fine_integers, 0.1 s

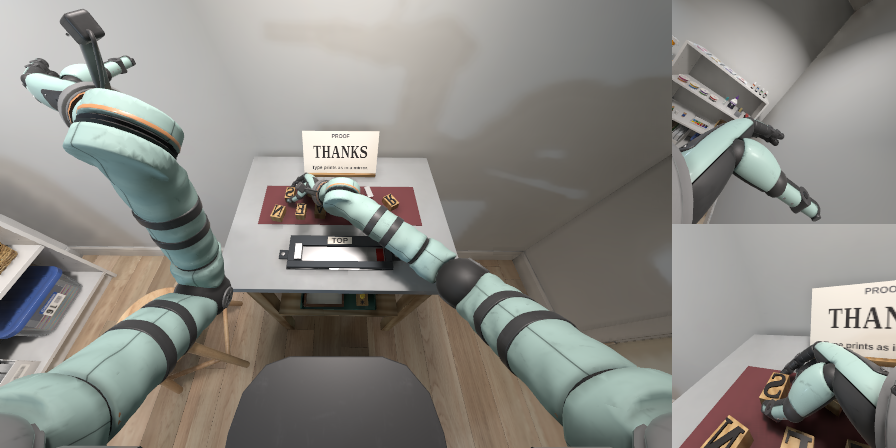R 599 127 22, 4 78 -62, 100 -6 0, 22, tips 13 14 104, 13 61 105, 6 36 58. L 512 335 369, 98 21 -3, 21 -98 0, 81, tips 13 10 103, 18 -89 104, 3 -89 105. Base. Head 0 45. Camera 171 1 500, 56 0 -83, 0 -100 0
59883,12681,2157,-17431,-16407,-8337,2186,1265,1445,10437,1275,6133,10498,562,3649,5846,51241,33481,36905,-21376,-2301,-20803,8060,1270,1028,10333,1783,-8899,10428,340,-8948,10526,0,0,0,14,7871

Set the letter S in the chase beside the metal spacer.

59903,12735,3204,-17426,-16405,-8341,722,1376,3309,10042,1472,4341,10102,562,3649,5577,51235,33458,36914,-21363,-2286,-20805,8060,1268,1025,10334,1784,-8896,10429,339,-8945,10527,-11,2,5,30,7871
